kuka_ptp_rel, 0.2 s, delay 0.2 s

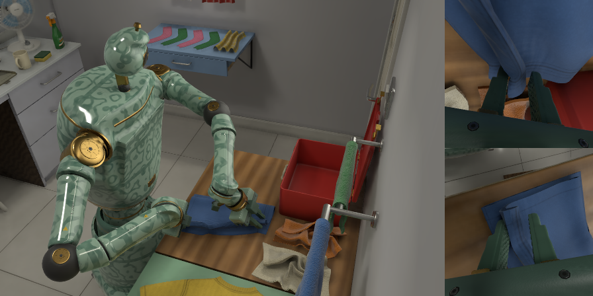R joints 59 68 -64 133 -109 72 -145, 363 -160 30, -8 58 -81, 2 82 58, 24. L joints 102 -20 -112 54 -143 100 -137, 601 -82 31, 47 29 -83, 2 94 34, 24. Torso joints 211. Base. Camera 823 -947 1026, -29 74 -61, 94 34 -4

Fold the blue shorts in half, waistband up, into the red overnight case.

R: PTP_REL {A1 0.60, A2 0.03, A3 -0.19, A4 0.31, A5 -0.83, A6 1.12, A7 0.45}
L: PTP_REL {A1 -0.22, A2 0.28, A3 0.54, A4 0.16, A5 -0.03, A6 -0.73, A7 0.60}
